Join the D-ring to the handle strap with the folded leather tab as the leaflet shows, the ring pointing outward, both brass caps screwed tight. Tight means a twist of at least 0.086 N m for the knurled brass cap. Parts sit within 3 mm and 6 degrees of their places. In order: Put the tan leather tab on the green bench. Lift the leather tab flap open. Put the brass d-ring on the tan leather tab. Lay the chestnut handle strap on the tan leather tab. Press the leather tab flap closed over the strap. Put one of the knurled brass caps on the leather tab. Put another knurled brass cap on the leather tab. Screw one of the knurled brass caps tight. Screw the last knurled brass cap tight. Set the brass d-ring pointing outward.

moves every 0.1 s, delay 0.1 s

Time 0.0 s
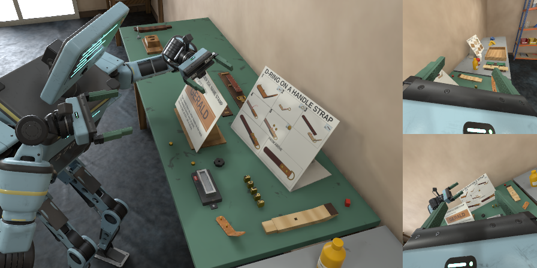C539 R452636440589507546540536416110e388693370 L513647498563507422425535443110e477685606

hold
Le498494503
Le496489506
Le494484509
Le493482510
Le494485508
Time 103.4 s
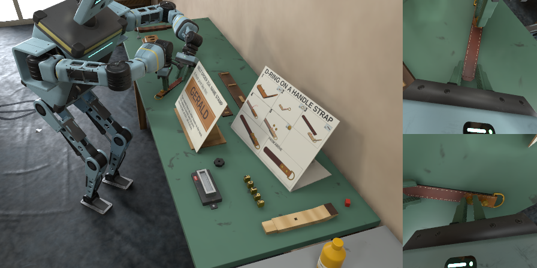C539 R456740636499600500473500404015e418684569 L472742659467577445415500552029e452688756

R500501500500555500500
R500501500500555500500
R500501500500556500500
R500501500500555500500e500499500
R500501500500545501500
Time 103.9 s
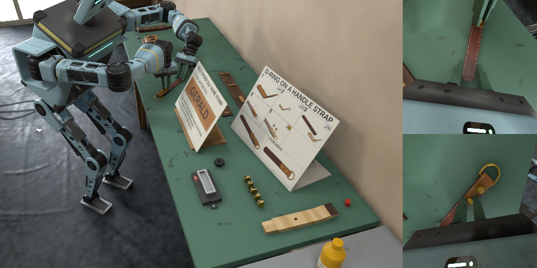C539 R456740636500600501404500473015e418685568 L472742659467577445415500552029e452688756

R500501500500532500500
R499501500500517500500
hold
R500501500500501501500
hold
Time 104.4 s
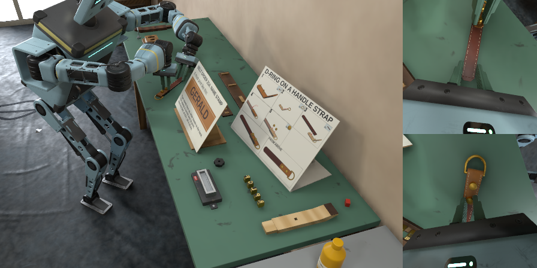C539 R456740636500600500401500513015e418685568 L472742659466576445415500552029e452688755

hold
R500501500500499500510
R500501500500500500507
R500501500500500500500
R500500500
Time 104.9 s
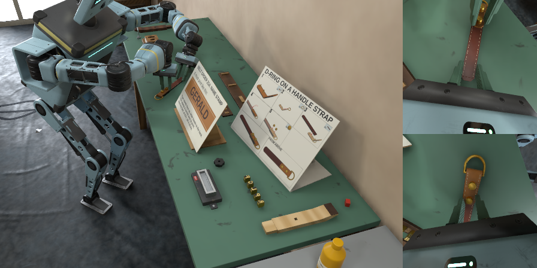C539 R456741636500600500401500514022e418685569 L472742659467576445414500551029e452688756

R500500500500496500500
R500500500500477500500
R501500499500456500500
R502499499500445500500
R502499499500444500500
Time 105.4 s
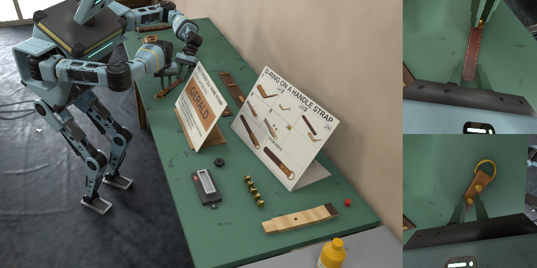C539 R457741636500600500404500471022e418685569 L472742659467576445414500551029e452688756

R501500500500444500500
R500500500500444500500
R500500500500444500500
R500500500500444500500
R500500500500444500500
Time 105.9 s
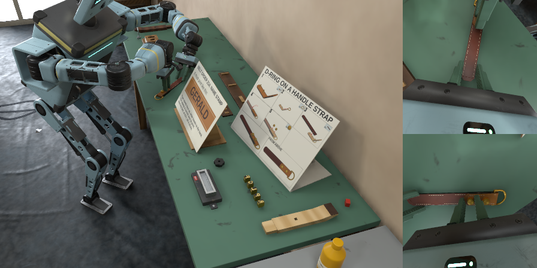C539 R457741636500600500477500403022e418684569 L472742659467576445414500551029e452688756

R500500500500444500500
R500500500500444500500
R500500500500443500500
R500500500500443500500
R500500500500443501500
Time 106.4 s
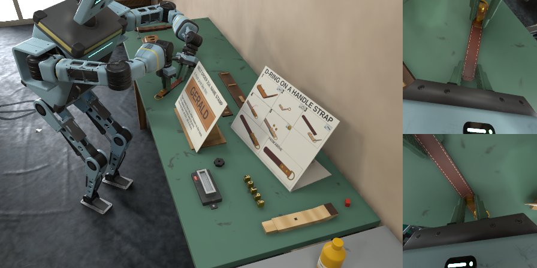C539 R457741636500600500573500431022e418684569 L472742659467576445414500551029e452688756

R500500500500444501500
R500500500501444500500
R500500500501443500500
R500500500500444500500
R500500500500444500500
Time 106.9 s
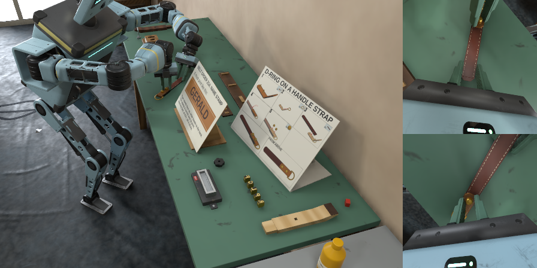C539 R457741636500600500596500528022e418684569 L472742659467576445414500551029e452688756

R500500500500444500500
R500500500500444500500
R500500500500444500500
R500500500500444500500
R500500500500444500500
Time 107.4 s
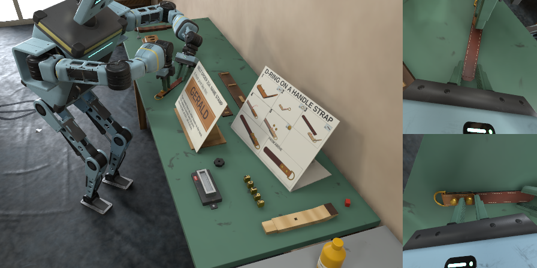C539 R457741636500600500525500597022e418683569 L472742659467576445414500551029e452688756

R500500500500443500500
R500500500500445500500
R500500499500456500500
R500500499499468500500
R500500500499482500500
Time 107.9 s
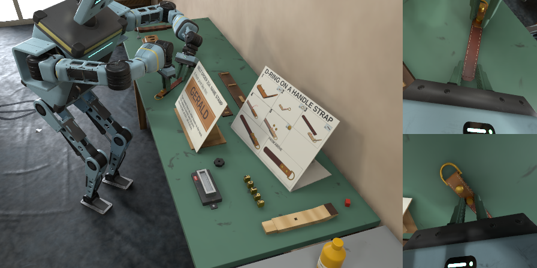C539 R457741636500600501437500578022e418683568 L472742659467576445414500551029e452688756

hold
hold
R500500500500501500478
hold
hold
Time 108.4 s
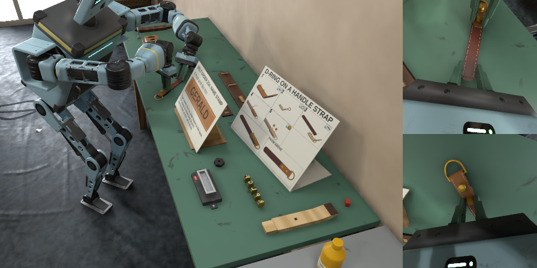C539 R457741636500600500430500571015e418683569 L472742659467576445414500551029e452688756

hold
R500500500500503500500
R500500500500522500500
R499500501500544500500
R498500501500554500500
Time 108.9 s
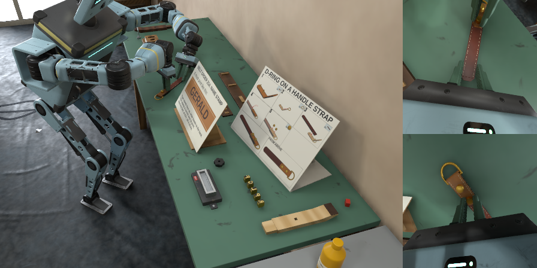C539 R457741636500600500456500590015e418683569 L472742659467576445414500552029e452688756

R498500502500555500500
R499500501501555500500
R499500501501556500500
R499500501500555500500
R499500501500555500500
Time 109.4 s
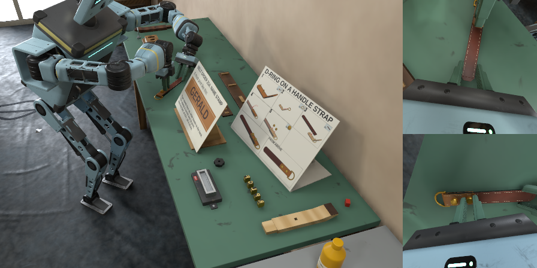C539 R456741636500600500554500584015e418684569 L472742659466576445415500552029e452688755

R500500501500556500500
R500500501500556499500e500497500
R500500502500555499500
R500500502500555500500
R500500502501555500500
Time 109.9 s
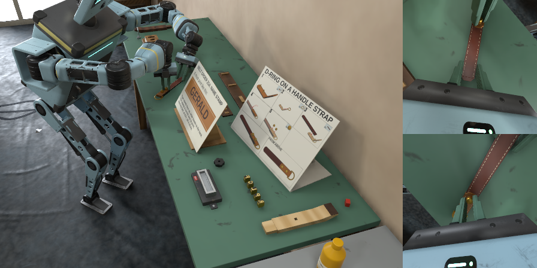C539 R456741636500600499600500507015e418683569 L472742659466577445415500552029e452688756

R500500501501556499500
R500500500500556499500
R500501500500556500500
R500501501500555500500
R500501501500556500500
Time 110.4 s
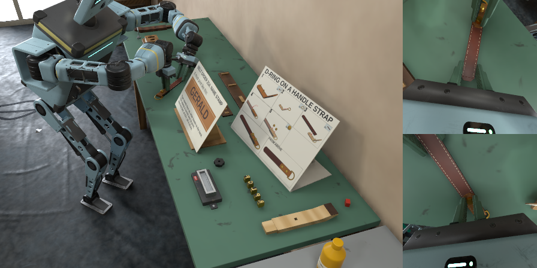C539 R456741636500600500557500418015e418684569 L472742659466577445415500552029e452688755

R500501501500556500500
R499501501500556500500
R499501501500556500500
R499501501500556500500
R500500501500556500500
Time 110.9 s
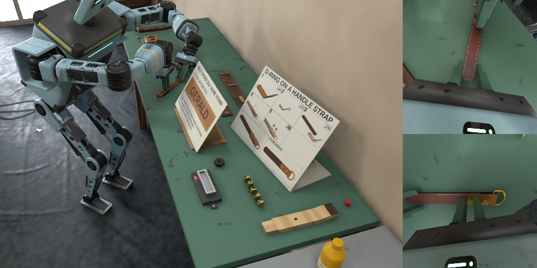C539 R456741636500600500459500409015e418684569 L472742659466577445415500552029e452688755

R500500501500554500500
R500501501500544500500
R500501500500532500500
R500501499500518500500
hold
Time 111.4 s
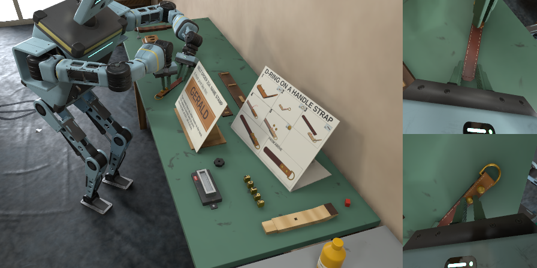C539 R456741636500600500407500464015e418685569 L472742659467577445414500552029e452688756

hold
hold
R500500499500501500510
R500500499500501500509
R500500500
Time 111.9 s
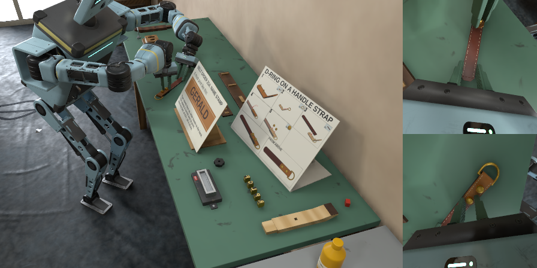C539 R456741636499600500406500467025e418685569 L472742659467576445414500552029e452688755

hold
R500498501500498500500
R500493500500495500500
R499489498500491500500
R497490494500487500500
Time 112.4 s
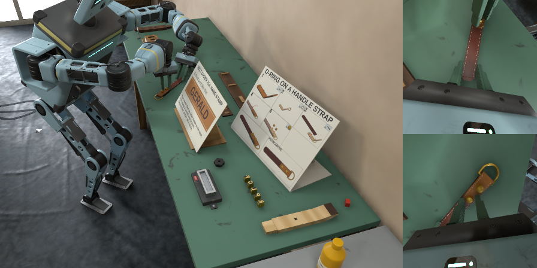C539 R456739636500600500407500462024e418685569 L472742659467576445414500551029e452688756

R495493490500484500500
R493497487500483500500
R493500487500484500500
R493501488500486500500
R495501491500488500500
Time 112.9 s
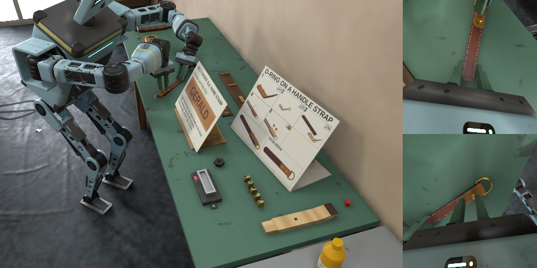C539 R453737630500600500422500437024e417683563 L472742659467576445414500551029e452688756

R498502495500491500500
R500503498500495500500
R500502500
hold
hold
R500500500500478500500
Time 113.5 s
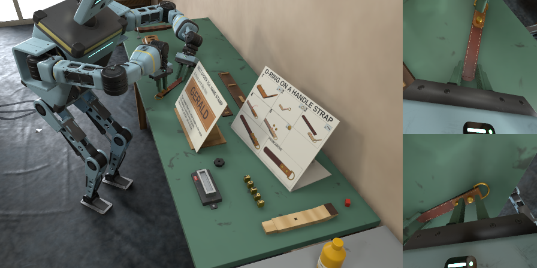C539 R452738628500600500430500429024e416684560 L472742659467576445414500551029e452688756

R500501500500456500500
R500501500500447500500
R500501500500446500500
R500501501500446500500
R500501501500446500500
